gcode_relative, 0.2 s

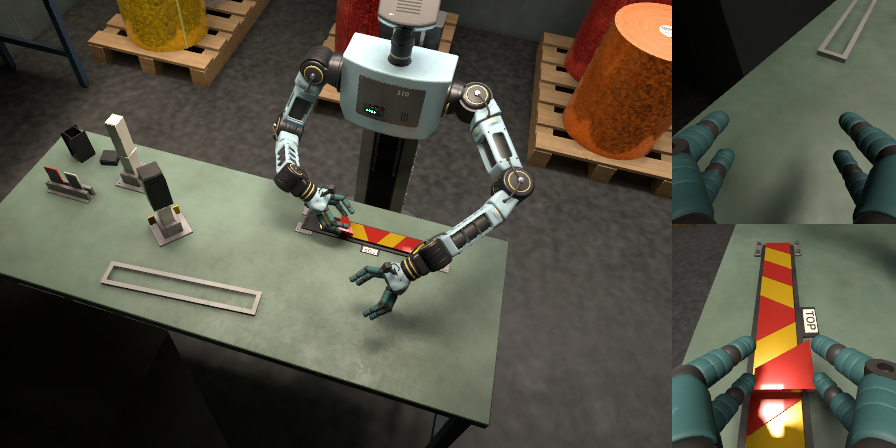R 382 -40 68, -1 81 -58, 100 1 0, 44, tips 19 -30 131, 19 30 131, -19 33 131, -19 -33 131. L 645 93 117, 48 -66 -57, -81 -58 0, 90, tips 19 53 131, 19 -53 131, -19 -53 131, -19 53 131. Base. Camera 1291 158 1297, -58 -14 -80, -30 95 5

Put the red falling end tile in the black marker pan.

T1 G91 G1 X-0.2 Y0.9 Z0.1 A0.0 B0.0 C0.0 S44.2
T1 M100 (ring) 0.0 0.9 0.0
T2 G91 G1 X-0.2 Y1.0 Z0.0 A0.0 B0.0 C0.0 S89.8
M100 (base) -1.3 -4.7 0.0
